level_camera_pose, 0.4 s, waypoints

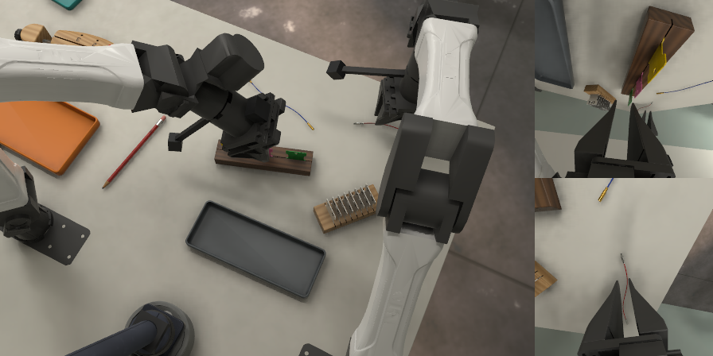R 168 780 441, -1 100 0, 3 0 100, 16. L -34 742 360, 65 75 -11, 15 1 99, 24. Camera 815, -3 92 39, 100 4 0
R542695360499600500503500600016 L492686340565575489515501599024

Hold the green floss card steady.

R542700361499600498509502600016 L495688343566574489514502599020
